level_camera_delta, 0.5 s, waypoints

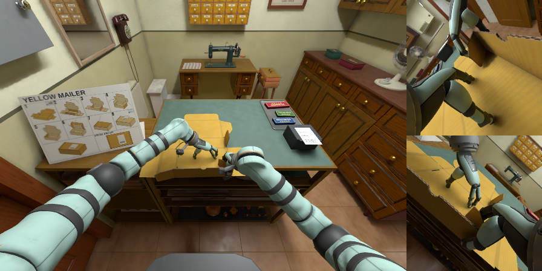R 94 528 341, -14 99 -5, -7 4 100, 43, tips 13 12 104, 18 69 105, 3 66 105. L 8 553 420, 3 100 1, -100 3 -4, 81, tips 13 8 102, 18 -88 105, 3 -90 105. Base. Head 0 40. Camera 566, 0 70 72, 100 0 0

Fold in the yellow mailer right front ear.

R491501497497499500457t502531492i499478496m500491498 L498510499499499500488t504499500i500499499m501506502 B500500500 E501500
